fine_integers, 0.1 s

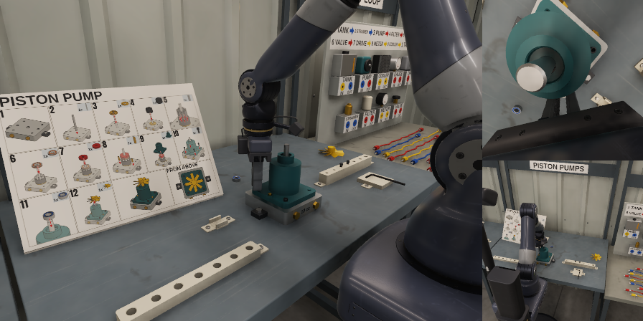R 450 54 55, 0 0 -100, -79 61 0, 14. Base. Camera -19 519 352, 70 -62 -34, -66 -75 1
45030,5410,5510,13838,-28192,37,1403,0,0,0

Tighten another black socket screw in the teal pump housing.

44869,5481,5560,20035,-24180,40,1403,4,5,-2
